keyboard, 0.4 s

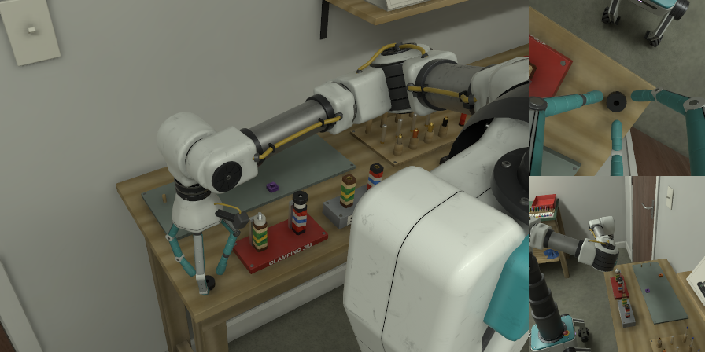R -113 728 634, 0 100 0, -84 0 -55, 44, tips 0 -28 200, 25 14 199, -24 14 199. Camera 748, -1 62 79, 100 1 0

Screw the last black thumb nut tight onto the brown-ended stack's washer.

> f7
